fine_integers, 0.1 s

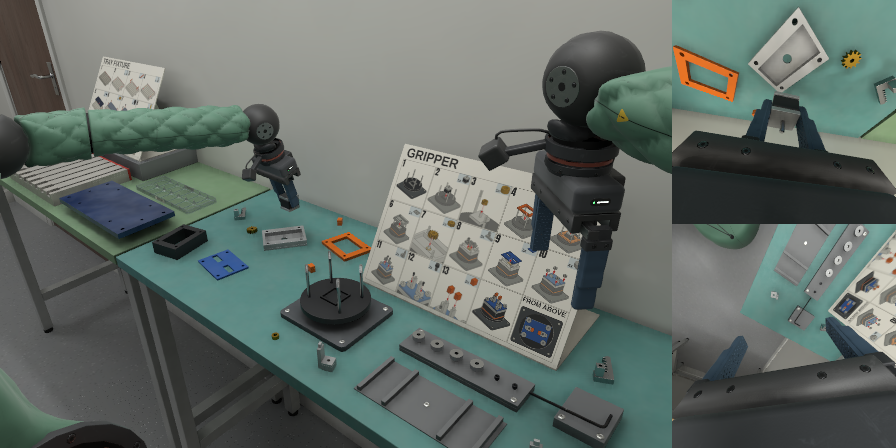R 571 -352 1153, 0 1 -100, 87 50 0, 110. L 977 296 950, 27 -8 -96, 29 96 0, 34. Camera 6 -388 1487, 77 44 -46, 47 -88 -5
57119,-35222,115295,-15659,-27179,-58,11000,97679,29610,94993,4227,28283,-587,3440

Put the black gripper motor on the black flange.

57113,-35236,115266,-15657,-27184,-42,11000,93332,25098,96444,4123,28347,-660,2440
